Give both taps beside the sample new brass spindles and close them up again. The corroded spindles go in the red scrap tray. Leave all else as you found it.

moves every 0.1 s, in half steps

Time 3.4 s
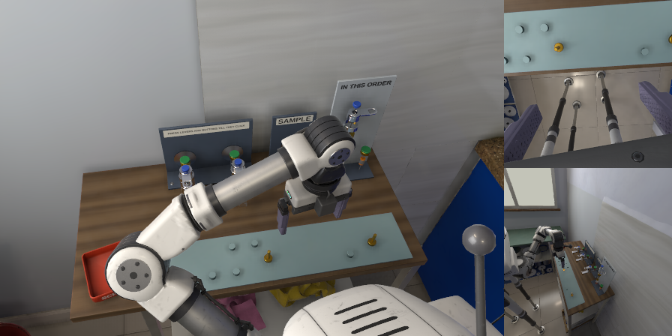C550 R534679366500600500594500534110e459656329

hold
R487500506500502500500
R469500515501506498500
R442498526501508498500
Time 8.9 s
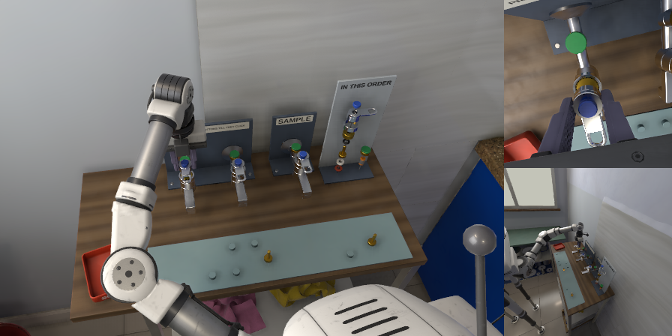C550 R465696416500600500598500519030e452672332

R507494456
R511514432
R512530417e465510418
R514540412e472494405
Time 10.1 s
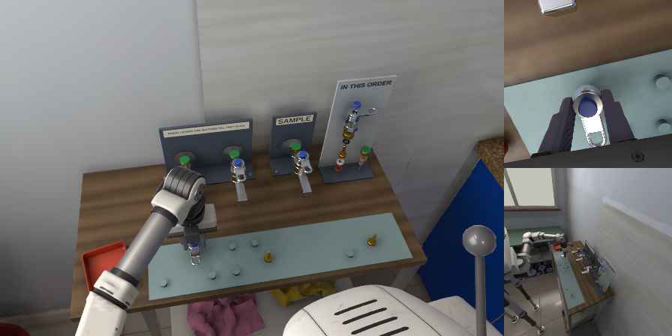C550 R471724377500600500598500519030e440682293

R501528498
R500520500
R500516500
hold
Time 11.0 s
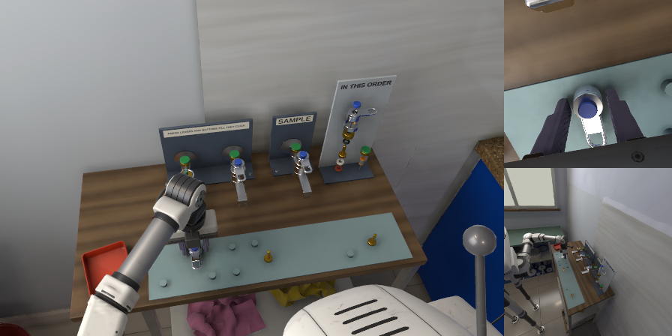C550 R471728377500600499598500519040e439685293

hold
R498490499
R498478499
R500468500
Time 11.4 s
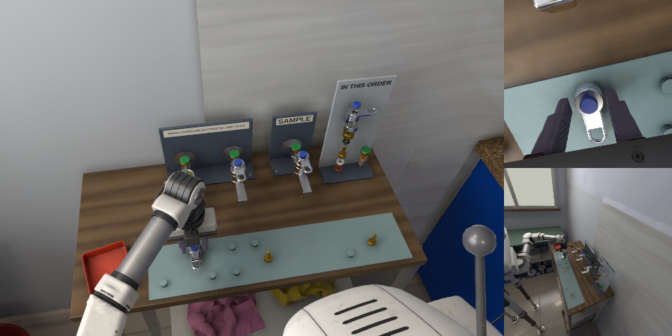C550 R471725377500600500598500519039e439684293

R499460504500500500509
R495446520
R492434540
R491432562
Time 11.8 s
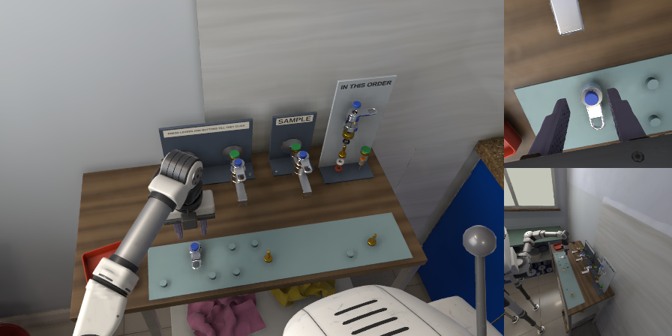C550 R470713382500600500598500519048e441679297

R487438580e519460572
R485446592
R483452596
R483462596
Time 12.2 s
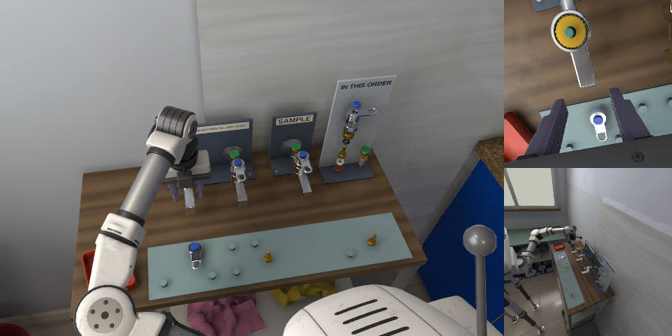C550 R467702401500600499598500519048e445671314

R482470593
R485486579
R489502562
R494524534
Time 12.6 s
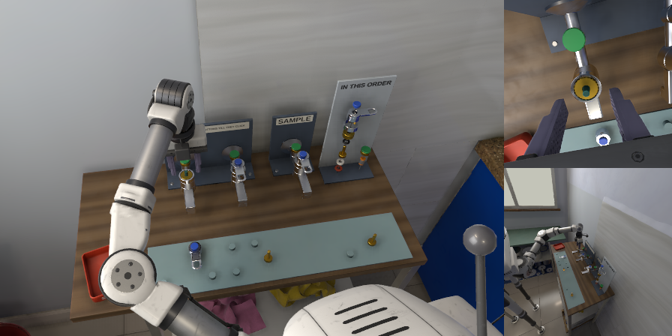C550 R465700416500600500598500519048e452670329

R498536512
R498536499
R500526500500500500460
R500516500500500500460
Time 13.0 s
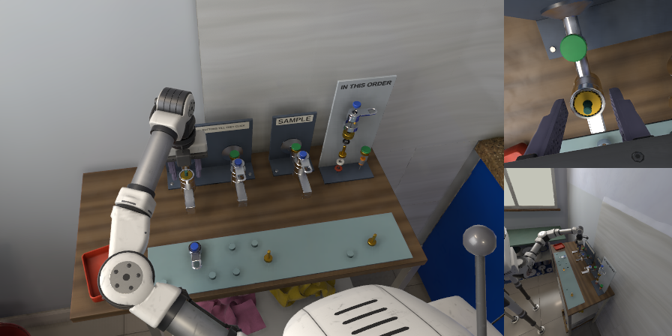C550 R465706417500600500598500519048e451673330

R500508500500500500460
hold
R498500499500500500462
hold
R500500500
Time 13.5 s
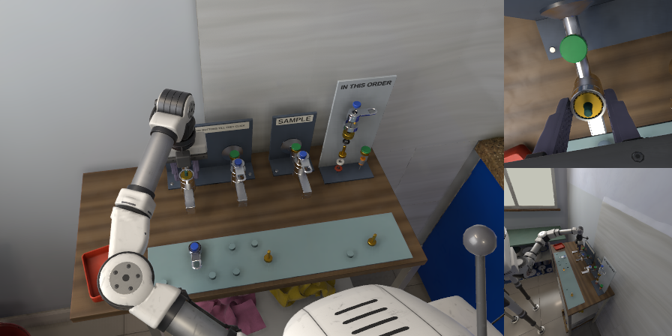C550 R465707417500600500598500519037e450673330

hold
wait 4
R500486500
R500472500
R500458500
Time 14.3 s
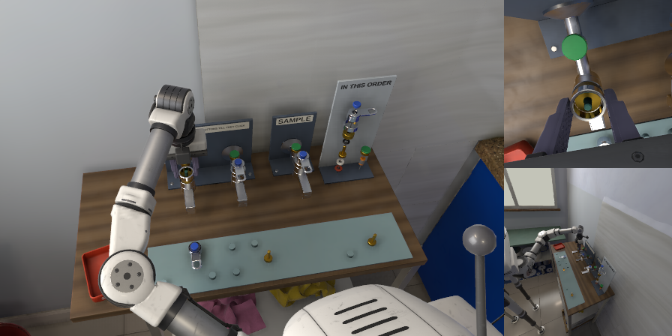C550 R465703417500600500598500519037e451672330

R499452497
R495464479
R489484454
R483508428
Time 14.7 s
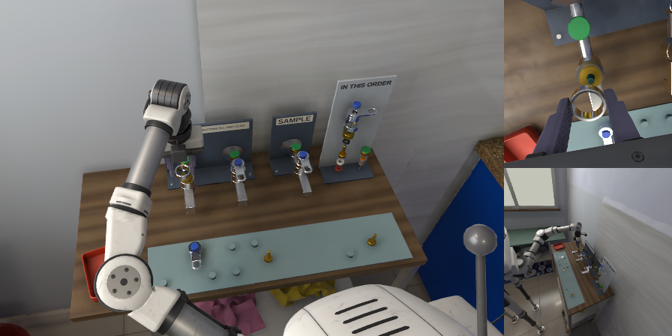C550 R463697410500600500598500519037e451669327

R478524412500500500500
R478538405
R478544407e470522398
R479552410
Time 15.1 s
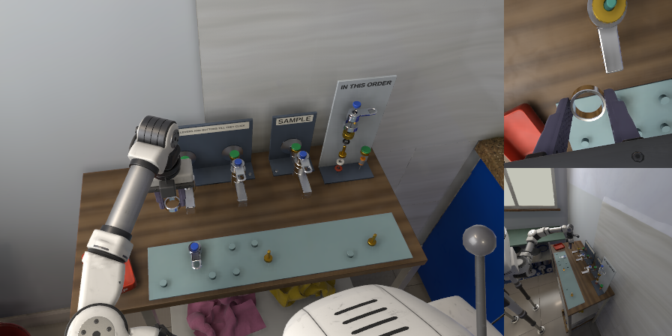C550 R458706391500600500598500519037e443673307

R479558414
R482566424
R485570435
R491566454500500500500
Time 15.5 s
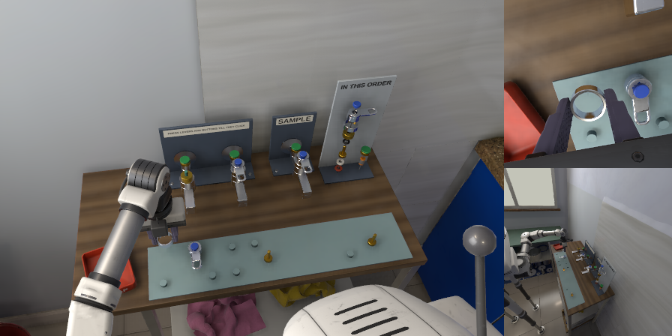C550 R454720376500600500598500519037e440681290

R495558473
R498544489
R501532498
R499522502
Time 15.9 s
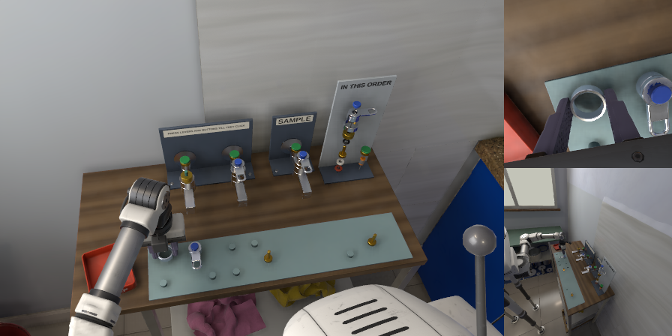C550 R454728374500600500598500519037e439687285

R500514500
R500506500
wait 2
R500504500500500500510
R500504500500500500509
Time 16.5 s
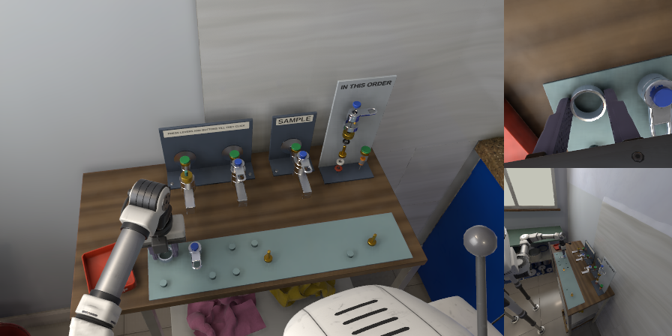C550 R454729374500600500598500519037e439688285

hold
hold
R500490500
R500474500
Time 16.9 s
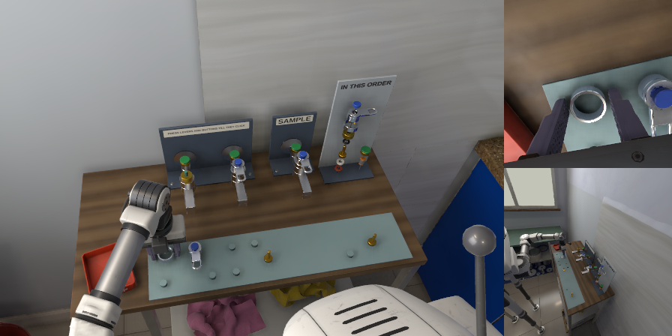C550 R454729374500600500598500519046e439688285

R502450511500502500500
R506430530500506500500
R513422553500508500500
R518426576500508500500
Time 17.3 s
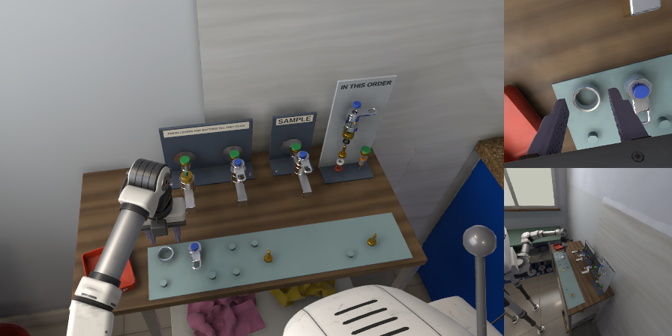C550 R455716380500600500599500516046e440681292

R521434592500508500491
R522442599500508500500
R525450602500508500500
R525458604502510501500
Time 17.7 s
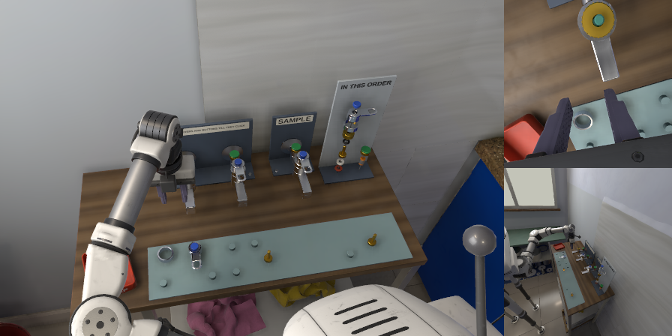C550 R460703400501600500600500510037e445673314

R522472595501510503500
R519490579499508502500
R511508553500506500500
R504526525
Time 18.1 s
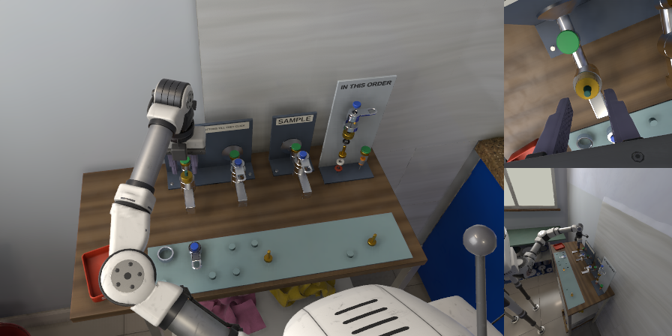C550 R465700416500600499600500503037e452671331

R501534504
R501530498502500501500
R500520500
R500510500500502500500
